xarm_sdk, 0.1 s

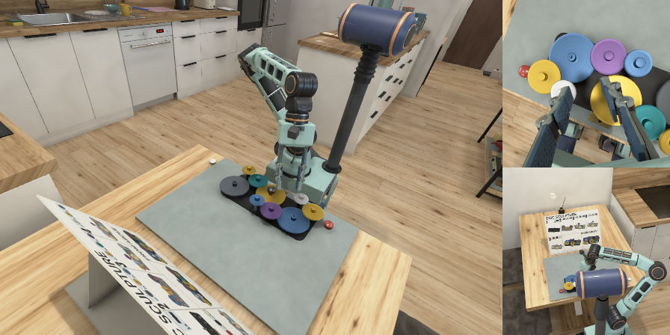R 355 97 871, 27 19 -94, 55 -84 -1, 45. Base. Camera 931 282 1372, -69 -38 -61, -54 84 9
arm.set_servo_cartesian([354.7, 96.9, 871.5, -179.1, -19.4, 32.9])
arm.set_gripper_position(280)
base.move(0.0, 0.0, 0.0)

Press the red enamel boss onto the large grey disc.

arm.set_servo_cartesian([354.2, 119.2, 874.0, -178.6, -20.4, 41.6])
